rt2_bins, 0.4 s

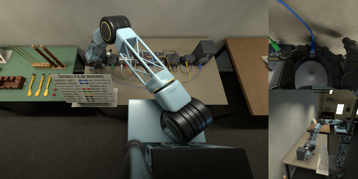R 655 555 46, 37 0 -93, -2 100 0, 7, tips 0 -18 175, 30 95 176, 0 12 177, -30 94 177. Base. Head 0 69. Camera -5 203 1103, 36 0 -93, 0 -100 0

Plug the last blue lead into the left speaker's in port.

0 136 127 128 128 127 128 255 128 135 124 128 128 128 128 119 120 128 128 128 128 128 128 128 128
